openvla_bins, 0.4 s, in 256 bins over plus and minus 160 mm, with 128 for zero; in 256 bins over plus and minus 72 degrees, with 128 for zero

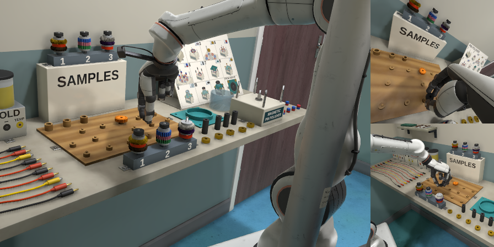R -111 -27 1095, -11 93 36, -21 -38 90, 17, tips 21 47 177, 34 84 178, 9 85 178, -14 58 81, -31 58 73. Base. Camera 463, 10 -93 -36

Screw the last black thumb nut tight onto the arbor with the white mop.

192 114 111 130 113 122 5 129 129 128 128 128 128 128 128 128 128 130 127 128 129 127 128 128 128
